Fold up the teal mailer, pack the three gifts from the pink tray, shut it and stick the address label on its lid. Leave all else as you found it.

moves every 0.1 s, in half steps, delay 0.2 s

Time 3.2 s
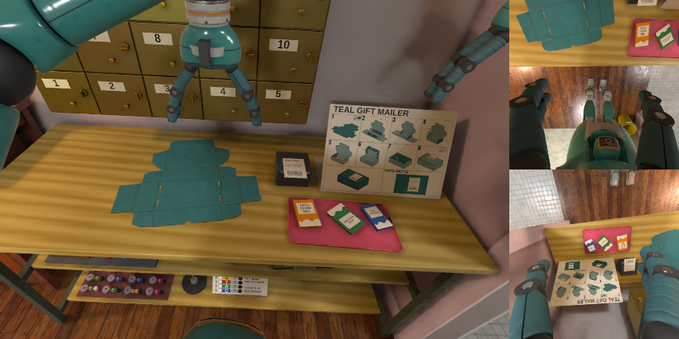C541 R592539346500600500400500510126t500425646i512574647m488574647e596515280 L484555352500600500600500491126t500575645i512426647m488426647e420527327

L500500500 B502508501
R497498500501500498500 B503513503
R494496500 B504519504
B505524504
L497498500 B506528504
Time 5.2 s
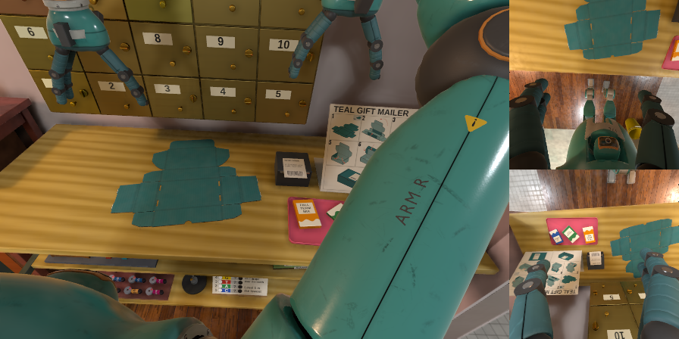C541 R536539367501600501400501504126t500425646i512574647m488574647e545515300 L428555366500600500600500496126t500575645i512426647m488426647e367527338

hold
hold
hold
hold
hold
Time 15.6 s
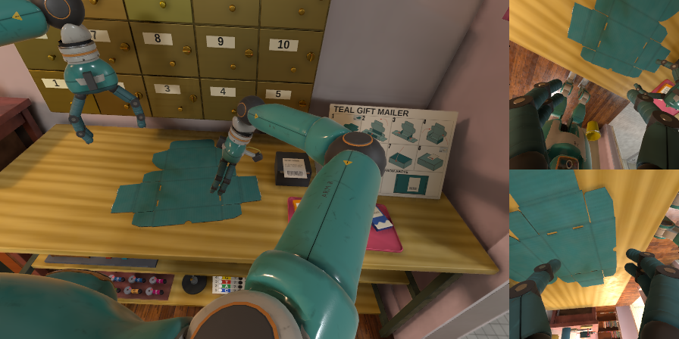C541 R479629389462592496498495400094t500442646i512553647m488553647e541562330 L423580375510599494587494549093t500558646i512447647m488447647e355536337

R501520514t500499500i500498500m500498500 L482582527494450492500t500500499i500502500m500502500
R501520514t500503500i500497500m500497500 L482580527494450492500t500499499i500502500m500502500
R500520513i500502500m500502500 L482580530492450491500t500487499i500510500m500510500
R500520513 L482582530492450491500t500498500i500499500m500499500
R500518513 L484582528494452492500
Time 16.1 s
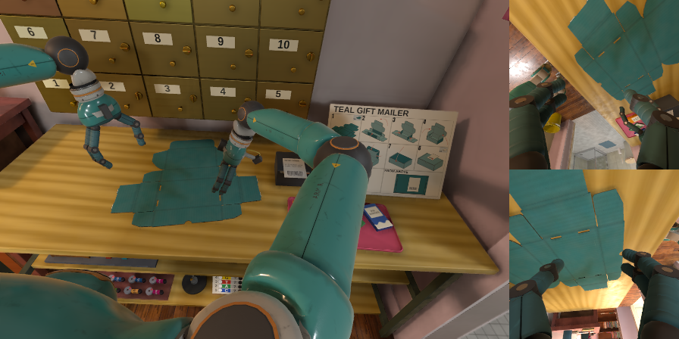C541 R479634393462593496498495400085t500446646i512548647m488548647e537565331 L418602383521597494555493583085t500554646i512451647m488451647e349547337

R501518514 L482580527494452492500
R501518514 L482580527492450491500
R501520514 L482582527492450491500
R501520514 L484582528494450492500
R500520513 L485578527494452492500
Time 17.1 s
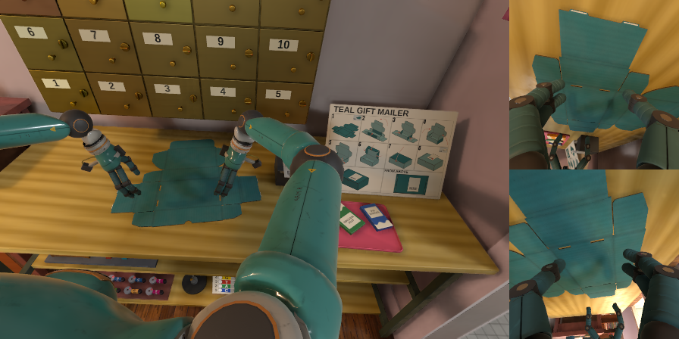C541 R479644400462593496498495400084t500449646i512550647m488550647e529572335 L410643397537593507472504596084t500551646i512450647m488450647e345570336

hold
L500500500
hold
R503506500 L504504501
R504514501 L514510502
R507528501 L526520504
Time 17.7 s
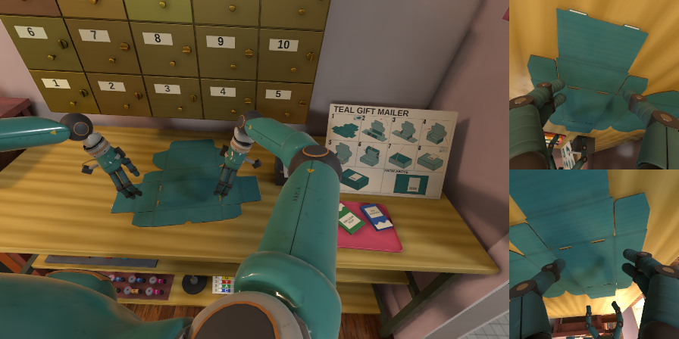C541 R479644400462593497498496400084t500449646i512550647m488550647e528572335 L410644398537593508470504595084t500551646i512450647m488450647e344570336

R510538501500502500500 L534528506
R513540500 L534532506
R508532499 L530528505
R503524500 L521524503
R500518500 L509520502
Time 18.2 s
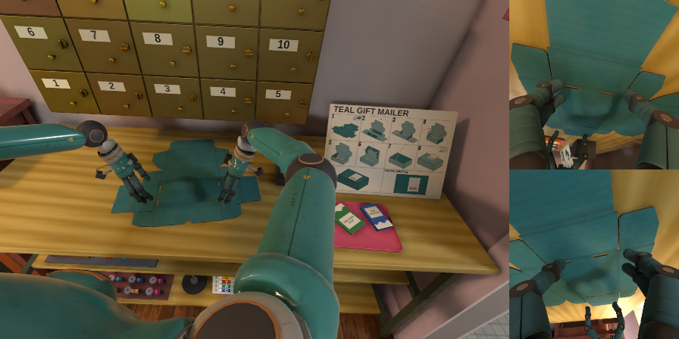C541 R482652400462593497497495400084t500449646i512550647m488550647e527577334 L418651399537593507470504595084t500551646i512450647m488450647e351574338

R502512501 L502514501
R500508500 L500510500
R500508500 L500508500
hold
hold
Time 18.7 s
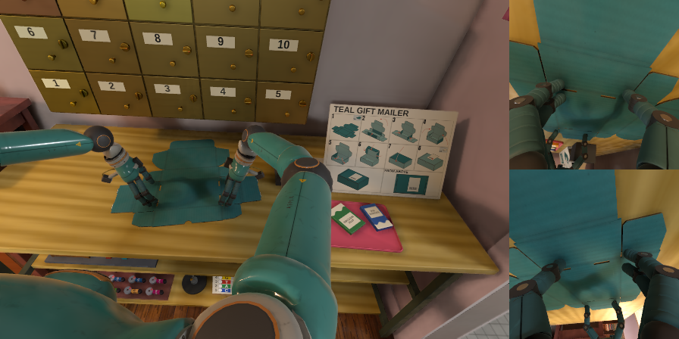C541 R482655400462593497497496400084t500449646i512550646m488550647e526579334 L420654399537593508470504595084t500551646i512450646m488450647e354577339

R500508497t500499500 L500506497
R501508493 L500506494
R499508483498502499500 L498506487502502501500
R497508473i500501501 L496506480502504501500
R496508465500504500500i500503501 L494508474500504500500
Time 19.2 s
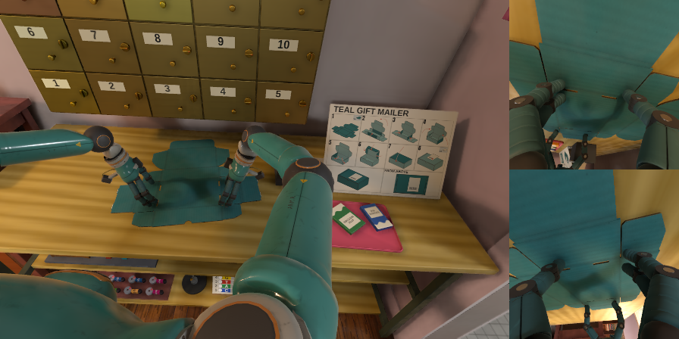C541 R482655400462593497497496400084t500448646i512548646m488550647e526579334 L420654398537593507470505595083t500551646i512451646m488450647e354577339

R494508461500504500500t500502500i500505501 L493508471500504500500
R495508459500504500500 L493508471500506503500i500496501
R495508459500504500500i500507501 L493508471500506503500i500495501
R494508461500504500500i500508500 L493506471500506500500i500495500
R494508461500504500500 L493506471
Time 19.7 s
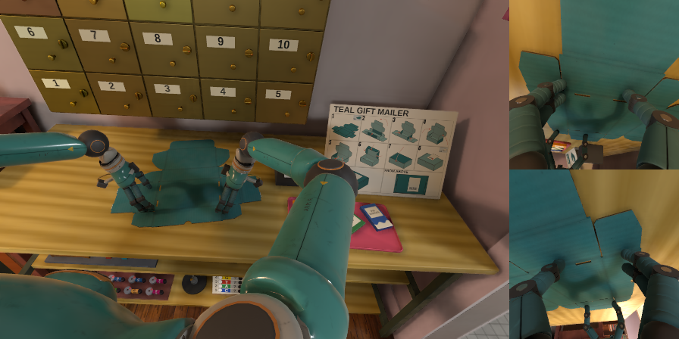C541 R481655391462593498493495400082t500448646i512547647m488550647e535577331 L419654392537593506473505596083t500552646i512453647m488450647e349576337

R496508462500504500500i500506500 L496506470500504500500i500494500
R496508462500504500500i500504500 L495506469499506502500i500494500
R497508461500504500500 L495506469499506502500i500494500
R495508459500504500500i500501500 L493506471
R495508459500506500500i500499500 L493506471500504500500i500493499
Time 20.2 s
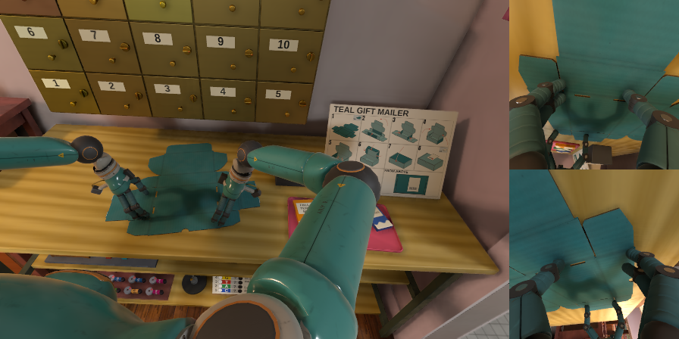C541 R479655382462593500490496401087t500447645i512554647m488550647e543574327 L418654385537593505477504597083t500552646i512452647m488450647e344575335

R495508459t500501500 L495506469500506500500
R494508461498504499500 L495504469499506502500t500499500
R494508461500504500500 L495504469497506500500
R494508461500504500500 L496504470
R495508459499506502500 L496504470498504499500
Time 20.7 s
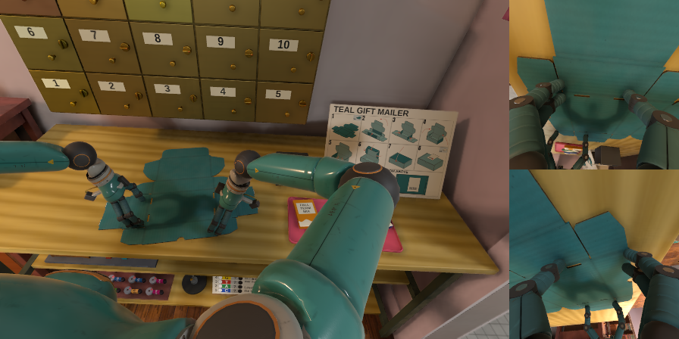C541 R478655372463593502486496401084t500449645i512550646m488550647e548572324 L416654378537593504481504598084t500552645i512449646m488450647e340574332

R494508458500506500500 L496504470500506500500
R495508459500504500500 L496504470499506502500
R494508461500504500500i500504501 L496504470497504500500
R494508461500506500500 L495504469498504499500i500497500
R494508461 L495504469498504499500
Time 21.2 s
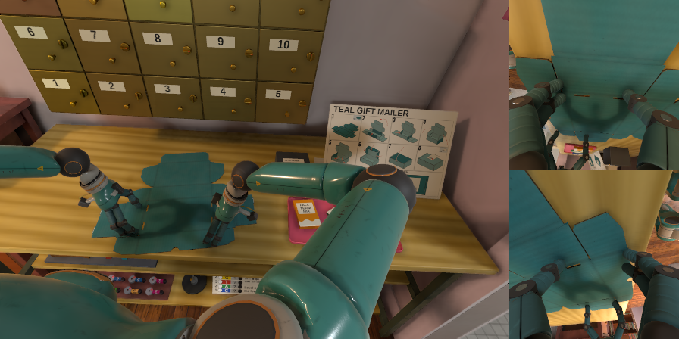C541 R476655362462593503482496402083t500449645i512549646m488550647e553570321 L415654371537593502485504599084t500551645i512448646m488450647e336573330

R494508461500504500500i500504501 L495504472497504500500i500498500
R497508473i500505501 L497504482
R499506486i500504500 L501502490
R501494493i500499499 L500492494i500498500
R501480496i500497499 L500480497
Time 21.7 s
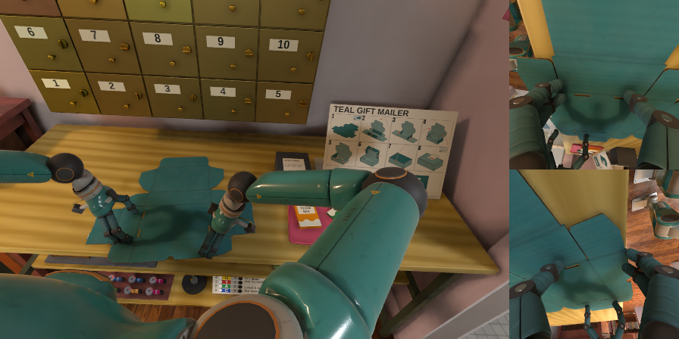C541 R475655355462593505479496402087t500447645i512553647m488550647e555570318 L414654365538593501488504599085t500551645i512449646m488450647e333572328

R500474500 L502472501500502500500i500501500
R500480500 L500480500i500502500
L498492499500500500500
R500498500 L500498500t500501500i500502500
hold
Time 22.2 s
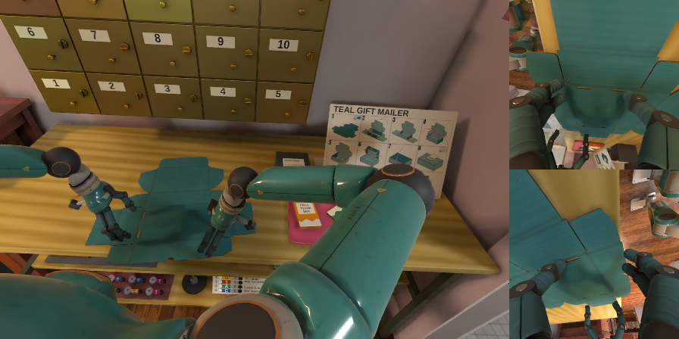C541 R475651354463593505478496402084t500449645i512550646m488550647e556567317 L414650365537593500489504599084t500551645i512448646m488450647e332570328

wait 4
L501502498
hold
hold
hold
R500502513498498499500 L500502506500496500500
R501502527498494499500 L501506511500490500500
R502504544500492500500e480502517 L501510517500482500500
R503506555500488500500 L502512520500478500500
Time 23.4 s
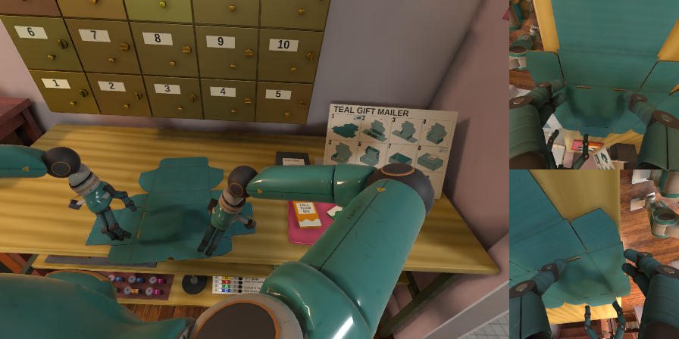C541 R475651355463593504479496402084t500449645i512550646m488550647e556567318 L414650365537593501487504599084t500551646i512450646m488450647e332570328

R502504559500486500500 L500510516500484500500
R500506558500488500500 L501510508500492500500
R501506554502490501500 L500510503500496500500
R501508545502490501500 L500510500
R501512527 L500510500
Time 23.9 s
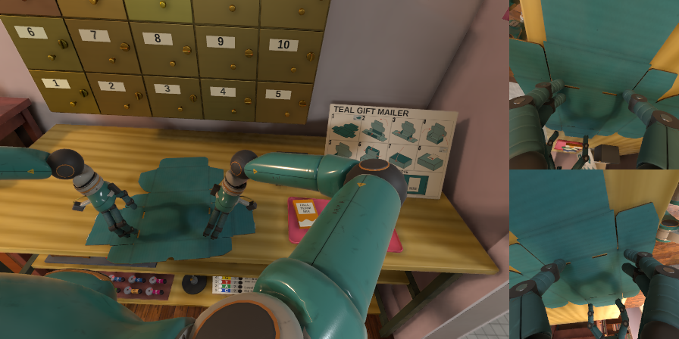C541 R476652369463593499489495401084t500449645i512550646m488550647e549570323 L415652369537593506474504596084t500551646i512450646m488450647e334571328

R501516508 L500508500e503498503
R500514500 L500506500
R500510500 L500506500
R500506500
hold
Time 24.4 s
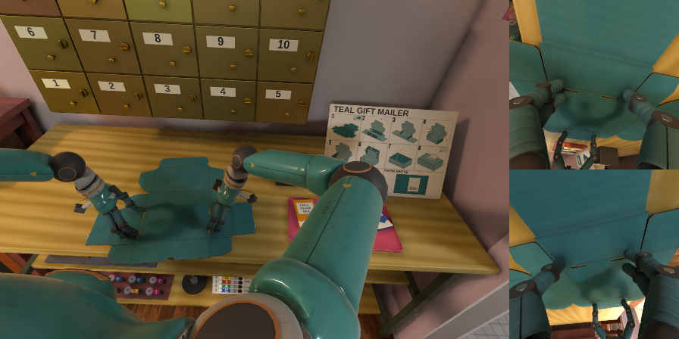C541 R476655376462593498494496400084t500449645i512550646m488550647e545574326 L415654369537593506473505596084t500551646i512449646m488450647e334571329

Li500501501
Rt500499500
Ri500499501
R501506498 Lt500499500
R503506497 L500508500
R502508489500504500500i500499501 L501508498502504501500
R504508480501508498500 L504508495502508501500i500501501
R505508470501510498500 L505508494500510500500
R504510464500510500500 L505508494500510500500
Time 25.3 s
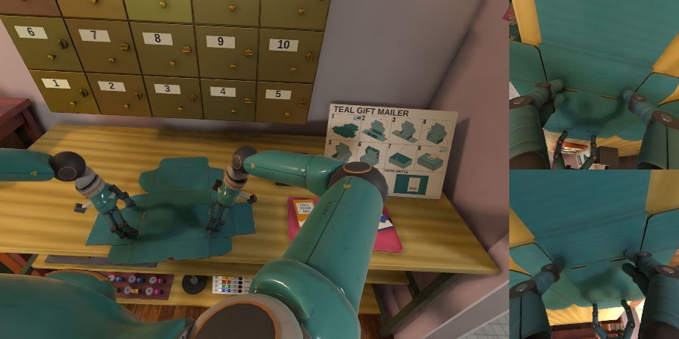C541 R476655375462593499493495400083t500448645i512549647m488550647e545573325 L415654369537593505474505596084t500551645i512449646m488450647e334572329

R506510463500512500500i500507500 L505508491502512501500
R506510463500512500500i500508500 L505508491502512501500
R506508466500510500500i500509500 L504510493503510500500i500496501
R505508467500508500500t500501500i500510500 L502508494503510500500
R504508477498506499500i500511500 L502508494i500496501
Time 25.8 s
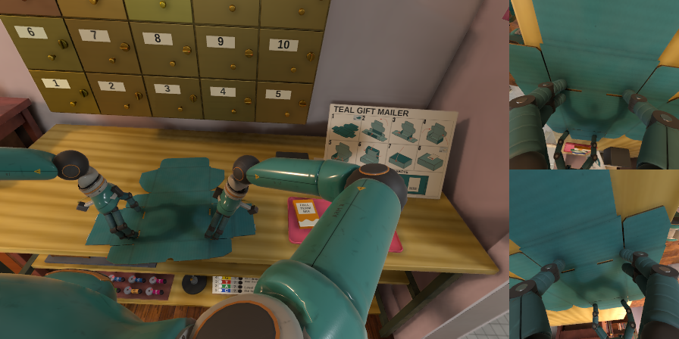C541 R477655368462593503483496402082t500448645i512544647m488550647e551571322 L416654368537593501484505599082t500551645i512453647m488450647e336572330

R502504489i500512499 L501506496i500496500
R501492493i500512499 L500494497i500496500
R501480496500500500500i500512499e506480500 L501482498
R500474500i500504499 L502474501i500499500
R498482499i500496500 L500480500i500501500
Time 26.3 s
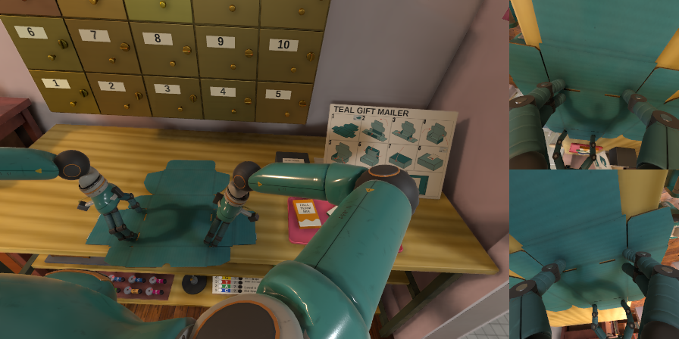C541 R478655363463593503478495403084t500449645i512552647m488550647e553570320 L417654367537593500488505599084t500551645i512449647m488450647e336572330

R500490500i500494500 L500490500
R500498500i500495501
R500500500 Lt500501500
hold
Rt500503500i500496500m500496500 L500500500t500496500i500503500m500504500
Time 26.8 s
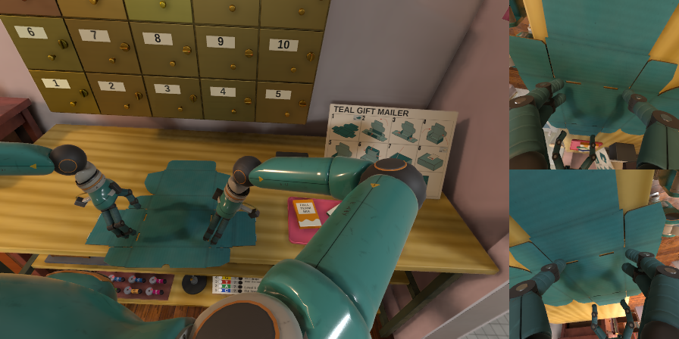C541 R478651363463593504478496403084t500449645i512552646m488550647e554567320 L417650367537593501488504599084t500551645i512449647m488450647e335570330

R497502495t500510495i500488494m500488492 L501500508497490497500t500489494i500511495m500512492
R491504489499500502500t500510494i500488493m500488491 L502498520492480493500t500489493i500511494
R486506483499500504500t500508492i500487486m500487485 L504498530489468491500t500492492i500513488m500513485
R483506480499500504500t500506492i500494492m500496493 L506498536489460488500t500495493i500511487m500504493
R481508479499500504500i500496493m500496493 L505496541488456487500t500496495i500504493m500504493
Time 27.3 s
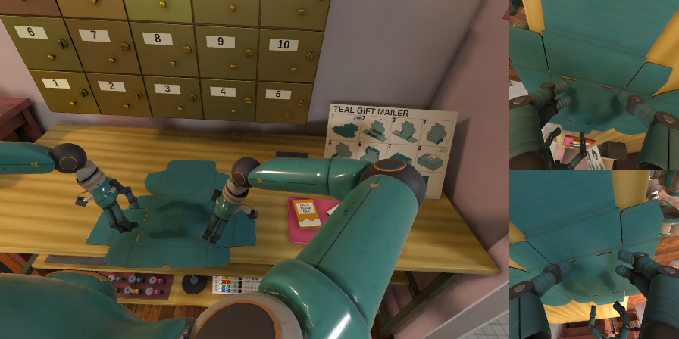C541 R476651362462592504478495403062t500459641i512539641m488537639e554567320 L417649370540592501478508597062t500541640i512460642m488462640e335571330

R481508476498500506500i500497496 L503496542488454487500i500503495m500502497e504502501
R481506476498502506500m500498498 L505496541488454487500
R480506477500500506500t500502498 L506494542488456487500t500499498
R481510476499500504500t500503496 L506498539488456487500t500498496
R481506479498500506500t500503498 L506496542488454487500t500497497
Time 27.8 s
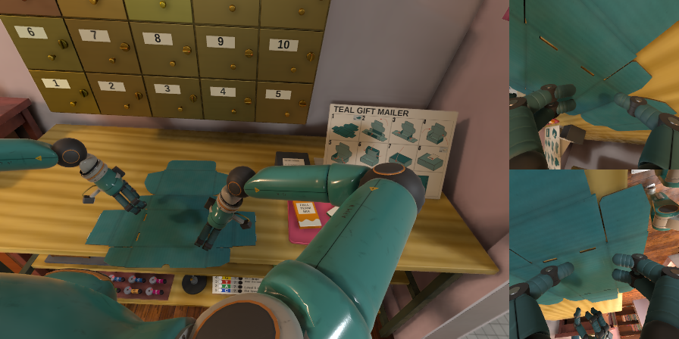C541 R471652355457590503478493403050t500464633i512531631m488531630e554569319 L419648381549587509442524578049t500536634i512469631m488468631e336572330

R480506477498500506500t500501501i500498499m500498499 L503496545488454487500t500499501i500502499m500503499
R480506477498500506500t500500501i500501500m500499500 L501498548488456487500t500500501i500499500m500501500
R480506477499500504500t500501498i500501500m500500501 L497502558489460488500t500499499i500499500
R481506479499500504500m500501501 L491506569491466489500
R483508480499502504500 L485512569495478493500m500499500
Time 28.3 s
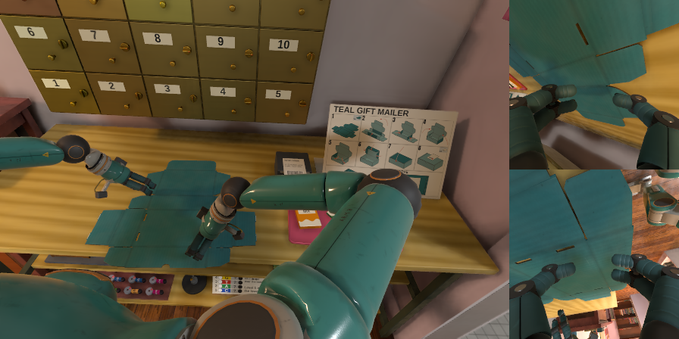C541 R465654349453588502478490403047t500467632i512531630m488530630e554571319 L420647394553582521420541544046t500534632i512470630m488470630e338574331

R486510483499502504500 L481514565500490497500
R492514491 L477516564500496500500
R498516496 L476516561
R500514500 L482514548
R500510500 L487510536
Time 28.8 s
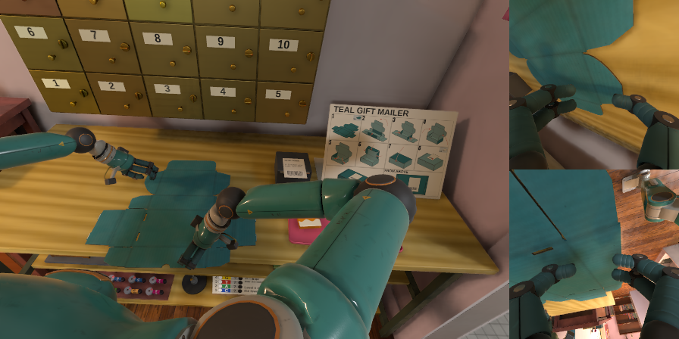C541 R462657345450587501478489403046t500468629i512531631m488531631e554574319 L415650413554581525417546531046t500532630i512469630m488469631e347580335

R500506500 L493504520
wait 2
Rt500500501i500499500
hold
R500502497504500501500
R500504497508500499500
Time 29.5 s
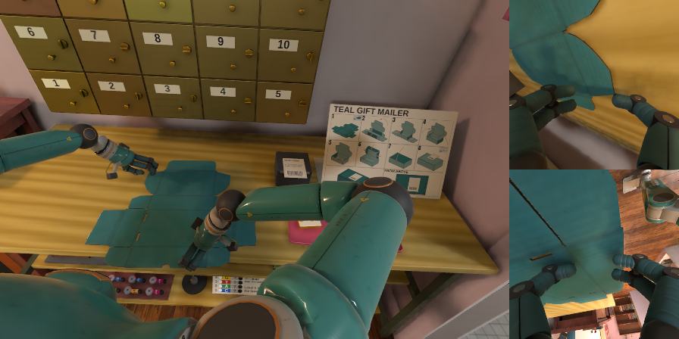C541 R462659345450587501478489403046t500468629i512532630m488531631e553576319 L413652419554581525417546531046t500532630i512469630m488469631e355584337

R500506497513500500500
R500506497517500499500
R500506497520500498500i500501502
R500506497520500498500
R501506498520502498500e509518487
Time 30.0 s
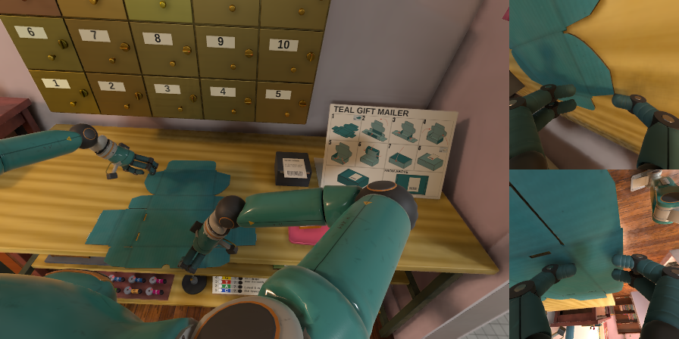C541 R462659345450586509478498402045t500468630i512530629m488531631e555577317 L413652419553581525417546531046t500532630i512469630m488469631e355584337

R501506498518502500500i500502503
R501506498513500500500 L502500501
R502506501i500503504 L506500500
R500506503503500500500i500504504 L517500499
L528500498
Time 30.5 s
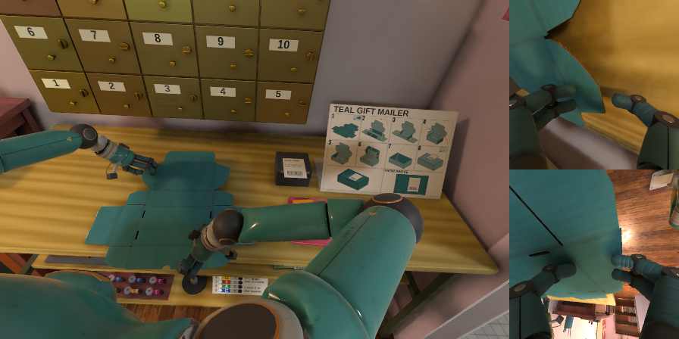C541 R461658344451584523478513403045t500468630i512529629m488531631e557580314 L413652419553581525417546531046t500532630i512469630m488469631e355584337

Rt500499500i500505504 L532500496
R500506503500502500500 L530500496
R502500504494502500500i500506505 L523500498
R500492506486500501500 L514500499
R499480510476500500500i500506503
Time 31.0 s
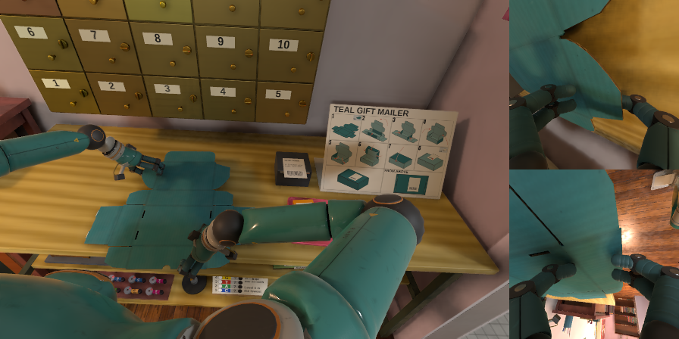C541 R462658344451584523478514403045t500468630i512529630m488531631e557581314 L420652418553581525416546531046t500532630i512469630m488469631e358583338

R499472523470502501500 L500500500
R497476556477504502500i500498498e473462532
R495492583485506503500t500501500i500496497e464486533
R495506583490506502500
R497516566494504500500
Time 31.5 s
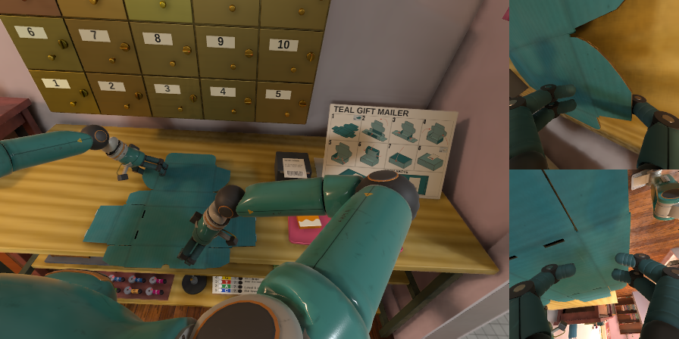C541 R461654350451587507476494403049t500467630i512535633m488531631e553572320 L421652418553581525417546531046t500532630i512469630m488469631e359583338

R500524534497504500500 L500500500t500500499
R499528510
R500526500500500500500
R501520498t500499500
R501516498
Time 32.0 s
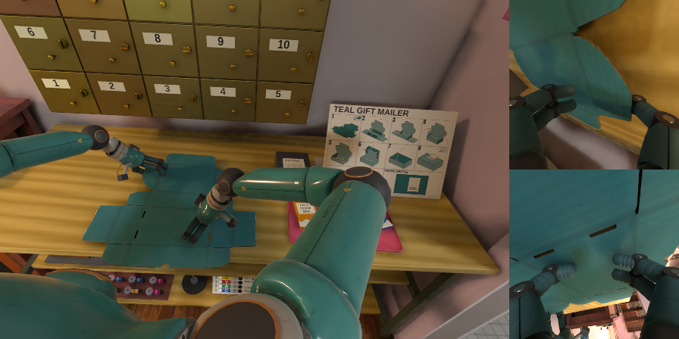C541 R461658364450586504472489405046t500468630i512532631m488531631e546576324 L421652418553581525417546531046t500533629i512469630m488469631e359583338

Lt500499500
Ri500498501
Rt500498502
hold
Rt500498503i500497502
L500498503
Rt500497503
Lt500498499
Ri500497502
